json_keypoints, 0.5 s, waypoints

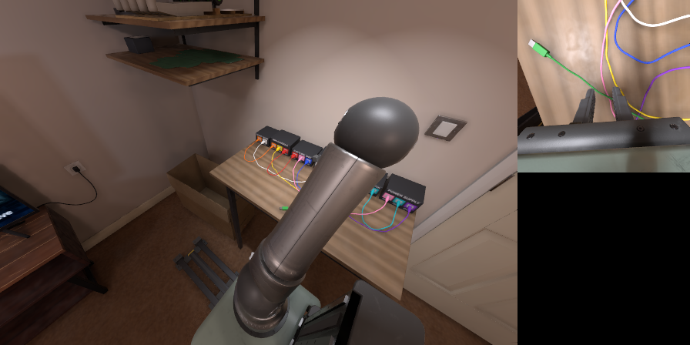R 69 -458 89, 17 -2 -98, -13 -99 0, 26. Base. Camera -17 86 683, 44 -56 -70, -79 -61 0
{"arm": {"points": [47.7, -455.7, 207.1, 71.5, -435.6, 88.9, 65.7, -481.1, 89.0]}, "base": [0.0, 0.0, 0.000]}

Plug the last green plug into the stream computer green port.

{"arm": {"points": [122.8, -384.9, 194.6, 129.5, -354.5, 76.5, 152.9, -394.0, 76.6]}, "base": [0.1, 0.0, 0.000]}
